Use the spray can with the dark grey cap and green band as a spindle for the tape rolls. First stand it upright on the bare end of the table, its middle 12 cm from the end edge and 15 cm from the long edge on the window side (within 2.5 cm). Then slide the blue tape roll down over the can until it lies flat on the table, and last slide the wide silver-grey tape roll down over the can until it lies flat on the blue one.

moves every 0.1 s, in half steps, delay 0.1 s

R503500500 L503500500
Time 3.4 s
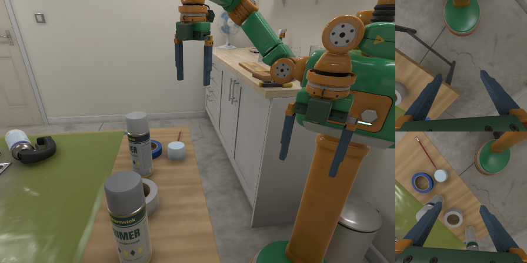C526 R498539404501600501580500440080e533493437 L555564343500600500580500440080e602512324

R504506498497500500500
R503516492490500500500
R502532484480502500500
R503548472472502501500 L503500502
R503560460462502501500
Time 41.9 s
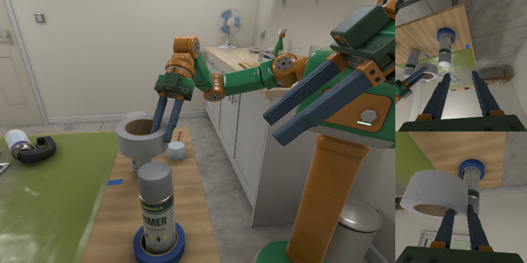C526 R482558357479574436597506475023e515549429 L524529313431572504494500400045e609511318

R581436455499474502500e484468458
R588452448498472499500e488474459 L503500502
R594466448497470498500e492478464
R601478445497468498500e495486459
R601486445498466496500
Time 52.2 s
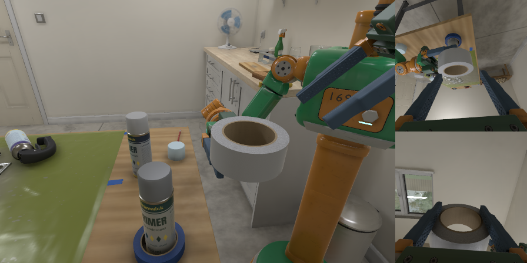C526 R521552321514501401599499514080e538580414 L541526323430571503495499400080e625510311

R433498513502532501500e508506496
R432500514500534500500
R434502516500534500500 L504500501
R435502517499532502500 L504500501
R435504517499532502500
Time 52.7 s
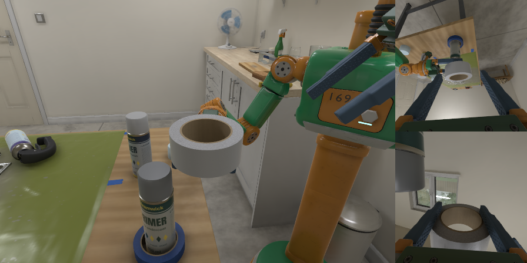C526 R502553324485502401599499485080e540581414 L544525324431572504494500400080e627510311

R435508517500534500500
R438510519502534501500
R444510518502532501500
R454510515500528500500
R466508512500520500500
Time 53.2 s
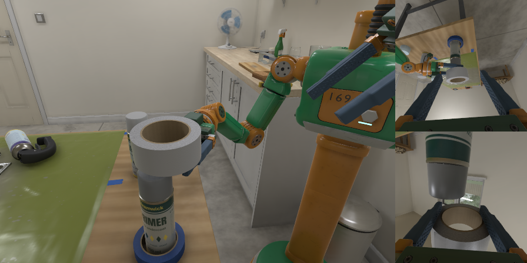C526 R485555328457502410590500457080e543582411 L544525324431572504494500400080e627510311

R478506509500514500500
R488504506500510500500
hold
hold
hold
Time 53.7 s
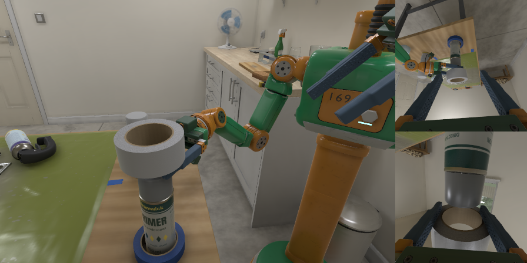C526 R479557330446502416584500446080e546583407 L544525324431572504494500400080e627510311

R503502502
R502508504
R504518505500498500500
R504524505
R502528504
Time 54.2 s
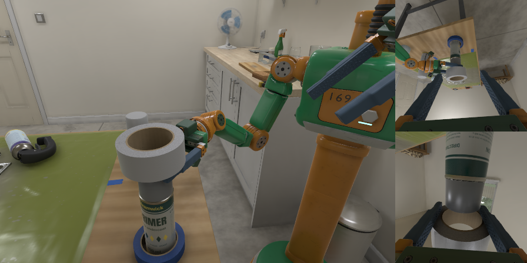C526 R479560331447502415585500447080e546583409 L544525324431572504494500400080e627510311

R502532501
R502534501e510504507
R503536502502500501500
R504544501504500498500
R504554501509500494500
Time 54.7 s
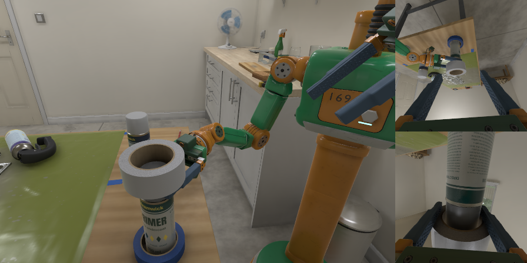C526 R479570331447502415585500447080e548584413 L544525324431572504494500400080e627510311

R503566502514500491500
R504576505518500489500
R507578508524500485500
R510574510528500483500
R512566511529500481500
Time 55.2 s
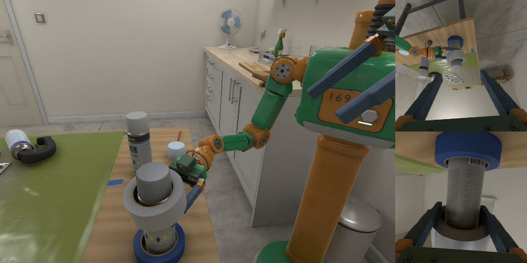C526 R479589332448522417585500447080e549584415 L544525324431572504494500400080e627510311

R514558515530500480500
R516546519530500480500
R518536523529500481500
R518524526522500487500
R520516527514500491500e504502501
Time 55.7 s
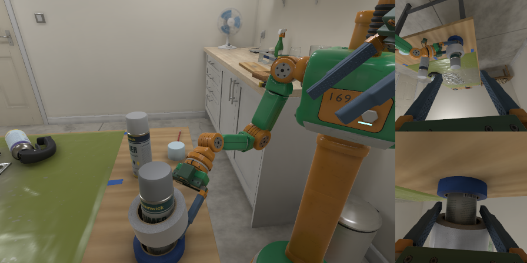C526 R483603337454551427585500447080e549584412 L544525324431572504494500400080e627510311

R520510527506500495500
R520504527
R520498530
R522496531
R525488536
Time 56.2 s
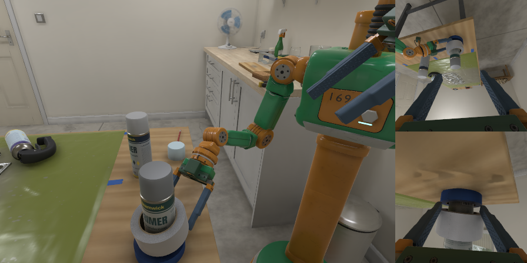C526 R488605345456556429585500447080e552585417 L544525324431572504494500400080e627510311

R528480543
R531472548502500501500
R533466547
R525470536
R516480522
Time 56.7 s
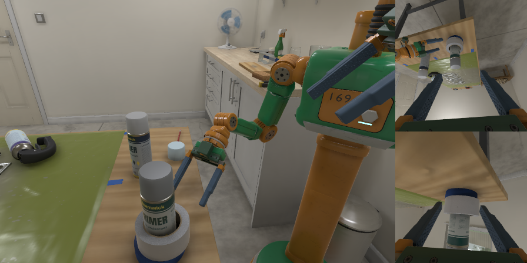C526 R495598357456556430585501447080e558585427 L544525324431572504494500400080e627510311

R507490510
hold
hold
hold
hold
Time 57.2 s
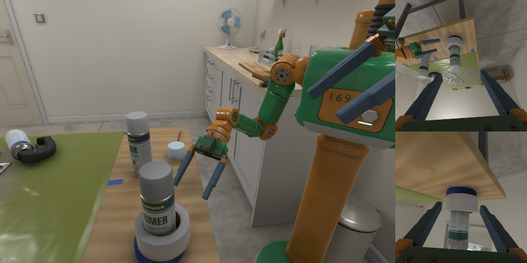C526 R496596359456556430585500447080e559584429 L544525324431572504494500400080e627510311

hold
hold
hold
hold
hold
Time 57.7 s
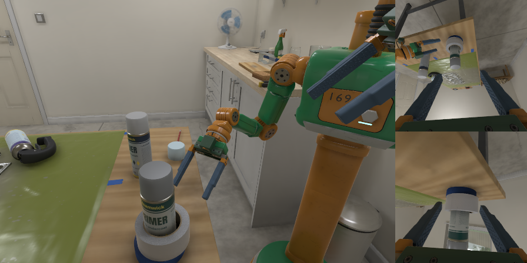C526 R496596359456556430585500447080e559584429 L544525324431572504494500400080e627510311

done
